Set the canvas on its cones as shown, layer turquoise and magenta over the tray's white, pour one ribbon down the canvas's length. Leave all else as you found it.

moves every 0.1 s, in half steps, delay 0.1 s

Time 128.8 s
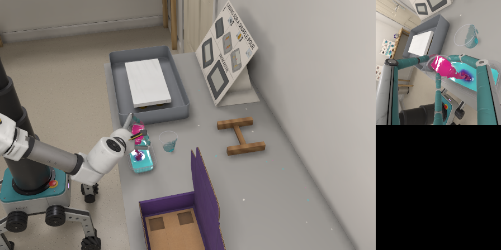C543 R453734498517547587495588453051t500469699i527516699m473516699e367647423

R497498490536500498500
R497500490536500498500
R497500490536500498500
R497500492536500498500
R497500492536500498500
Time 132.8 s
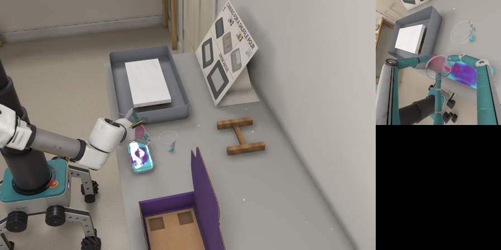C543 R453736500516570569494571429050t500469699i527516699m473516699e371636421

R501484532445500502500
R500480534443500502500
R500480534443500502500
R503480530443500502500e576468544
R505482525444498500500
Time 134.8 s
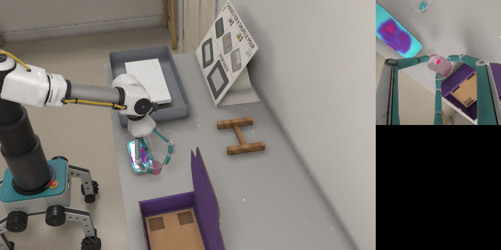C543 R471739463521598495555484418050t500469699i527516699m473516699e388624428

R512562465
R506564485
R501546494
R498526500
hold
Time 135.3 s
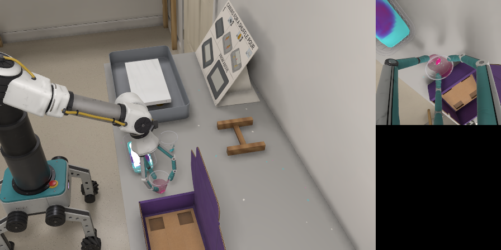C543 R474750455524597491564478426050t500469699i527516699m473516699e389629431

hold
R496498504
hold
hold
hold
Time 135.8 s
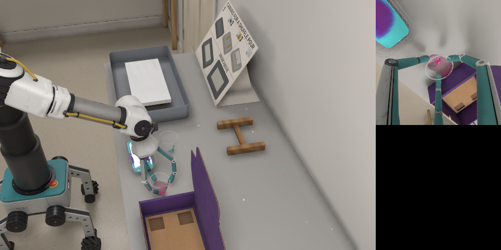C543 R474751455524597491564477426050t500469699i527516699m473516699e389629431

hold
hold
hold
hold
hold
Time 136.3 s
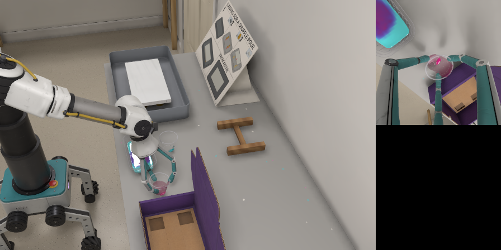C543 R474751455524597491564477426050t500469699i527516699m473516699e389629431

hold
hold
hold
hold
Ri486491497m515492497
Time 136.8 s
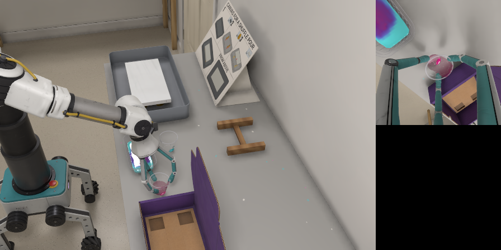C543 R474751455524597491564477426050t500469699i527516699m473516699e389629431

Rt500505499i494496499m507496499
Rt500499500i500501500m499500500
Ri501501500m499500500
Rt500498500i501501500m498501500
Rt500498500i502501500
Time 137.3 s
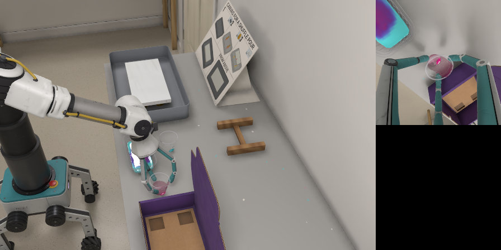C543 R474751455524597491564477426054t500467699i529517699m471517699e389629431

Rt500496500i503501500m497502500
Rt500491500i508504500m492504500
Rt500488500i510505500m489506500
hold
hold
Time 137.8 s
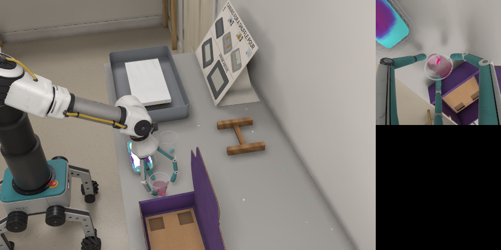C543 R474751455524597491564477426076t500455699i538522699m462522699e389629431

Ri502501500
hold
R494480503
R489454505
R487424507
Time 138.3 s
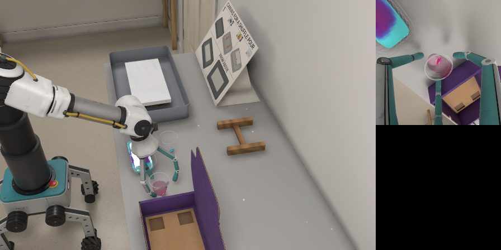C543 R474751455524597491564477426081t500453699i541523699m459523699e389629431

R487404507502504500500
R485410510502512502500
R484432516504522502500
R482462522504532502500
R481482530506542503500
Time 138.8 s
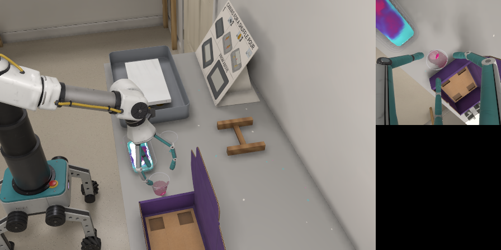C543 R472736456523597491559479422081t500453699i541523699m459524699e385622426

R478496534508548503500e517496512
R478502534508552503500e519498514
R478504534508552503500e517504514
R476504534508552503500
R476504534508552501500
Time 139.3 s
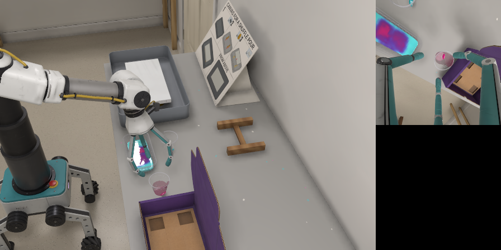C543 R468735462518598489532484407081t500453699i541523699m459524699e388622428

R476506534508554501500
R476506534508554501500
R478506534508554503500
R478504534508552503500
R478504536508552503500
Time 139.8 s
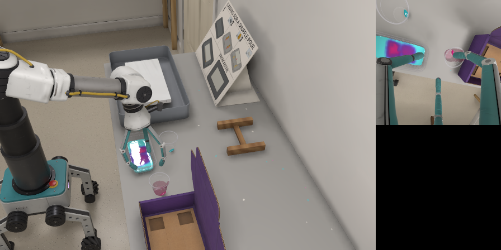C543 R464737467514598489501488401081t500453699i541523699m459524699e389624429

R476504536508552503500
R476504534508554503500
R477506532508554503500
R477506532506554503500
R478506534506552501500
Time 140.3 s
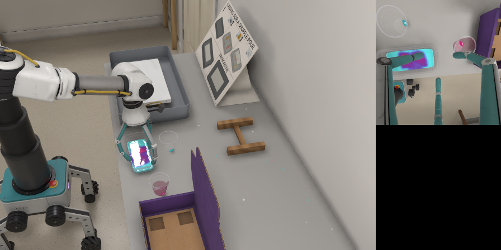C543 R459739474508599490463494407081t500453699i541523699m459524699e392626432

R478504534508552501500
R476504534508552501500e505506507
R477504532508552503500e505506507
R477506532508552503500e505506507
R479506532508554503500
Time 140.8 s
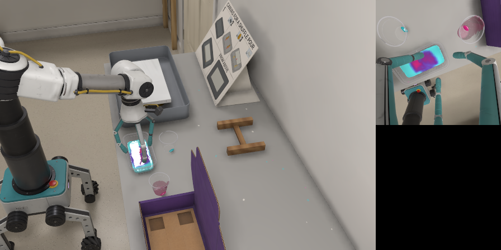C543 R455740481504600493434497425081t500453699i541523699m459524699e393627433

R476506534508554503500
R476504534508554501500
R477504532508552501500
R477504532508550501500
R479504526506544503500
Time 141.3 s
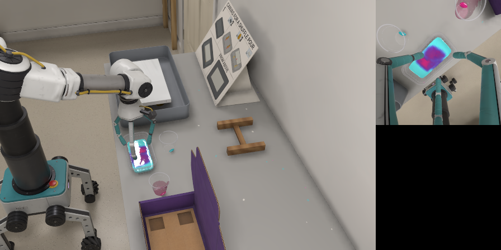C543 R451742487501600497412499452081t500453699i541523699m459524699e393629434

R484504522506536503500
R488500517504524500500
hold
hold
hold
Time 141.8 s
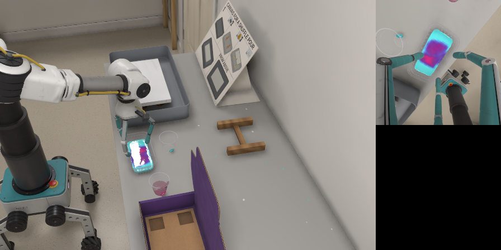C543 R449742490500600500405500470081t500453699i541523699m459524699e393630434

hold
R498498502
hold
hold
R498500500
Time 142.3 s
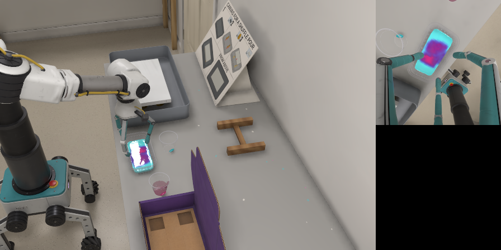C543 R449742490500600500404500471081t500453699i541523699m459524699e392630434

hold
hold
R498498502
hold
hold
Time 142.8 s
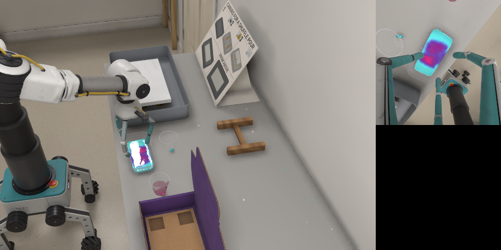C543 R449743490500600500404500471081t500453699i541523699m459524699e392630434

Rt500496500i503502500m497502500
Rt500490500i508505500m492505500
Rt500486500i513507500m488507500
Rt500484500i515508500m485508500
Rt500483500i515509500m485509500
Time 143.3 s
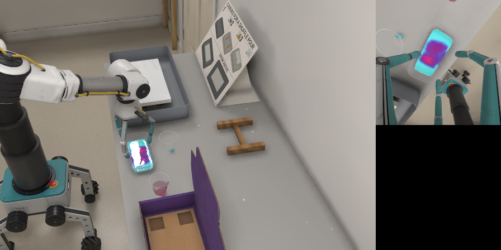C543 R449743490500600500404500471105t500441699i551529699m449529700e393630434

Rt500483500i515509500m485509500
Rt500484500i514508500m486508500
hold
hold
hold
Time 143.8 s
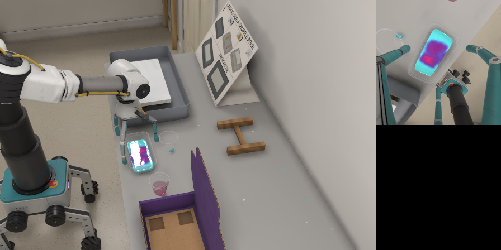C543 R449743490500600500404500471152t500417699i571541700m429541700e393630434

R498504502
R498526500
R500548498
R500564496
R500570498
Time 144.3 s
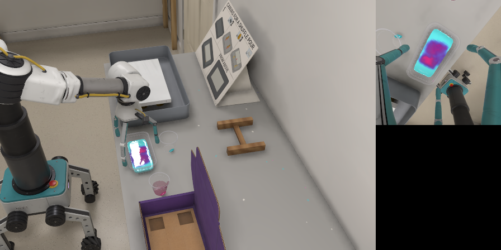C543 R449747490500600500404500471154t500416699i572541700m428541700e393633435

R498566500
R498556500
R496538500
hold
hold
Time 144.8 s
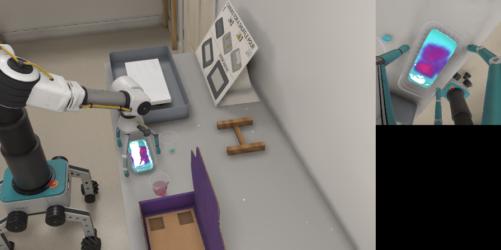C543 R449758490499600500404500471154t500416699i572541700m428541700e394637438

R498500502
hold
hold
hold
Rt500502501i499500500
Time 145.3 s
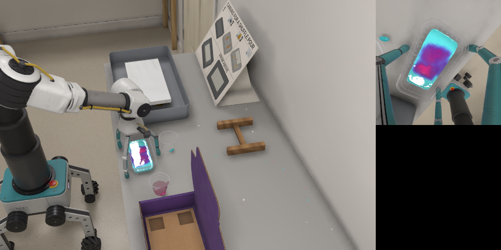C543 R449759490500600500404500471154t500416699i572541700m428541700e394638439

Rt500508501i494497500m505497500
Rt500513500i490494500m510494500
Ri490494500m510495500
Rt500510500i490494500m510494500
Rt500512500i490494500m510494500
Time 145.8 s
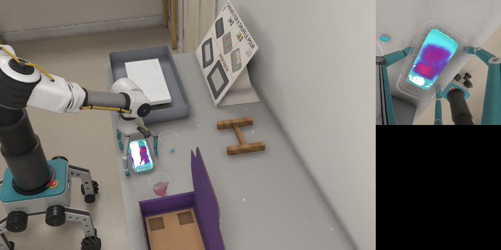C543 R449759490500600500404500471131t500429700i563536700m437536700e394638439

Rt500500501i490494500m510494500
Rt500496500i490494500m510494500
Ri489493500m510494500
Rt500498499i491494500m510494500
Rt500506500i495497500m505497500
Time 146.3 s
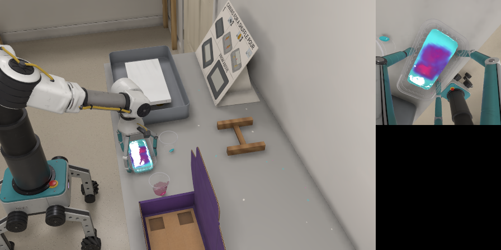C543 R449759490500600500404500471106t500430700i546527699m453528700e394638439

Rt500515501i487493499m513492499
Rt500523500i479488497m520488497
hold
Rt500527498i479484496m521485496
Ri484485497m515487497
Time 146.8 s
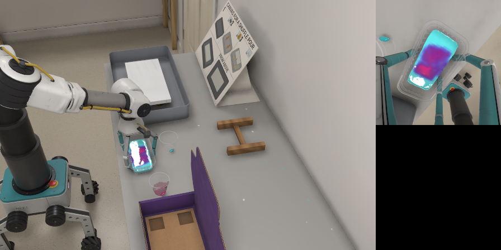C543 R449759489500600500404500471082t500438699i532524698m467523698e394638439

Rt500520499i489487498m510488498
Rt500521499i489488498m510488498
Rt500515500i494491500m506491500
Rt500512500i497493500m503494500
Rt500509500i499494500m500495500
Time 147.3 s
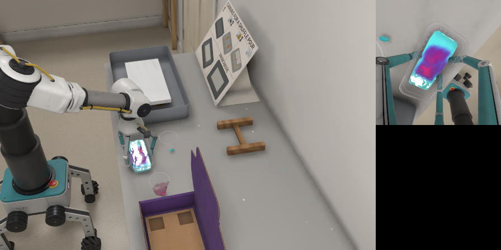C543 R449759490500600500404500471068t500447699i527521698m473521698e394638439

Rt500508500i500495500m499496500
R498494502t500507501i501495501m499496501
Rt500506501i502496501m498496501
Rm498496500
Rt500506500i501496500m498496500
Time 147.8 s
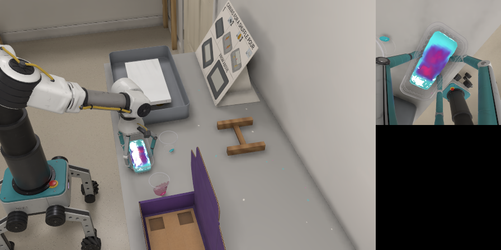C543 R449759490500600500404500471073t500446700i529522699m470522699e394638439

Ri501496500
hold
Rt500506500i502496500m499497500
hold
hold
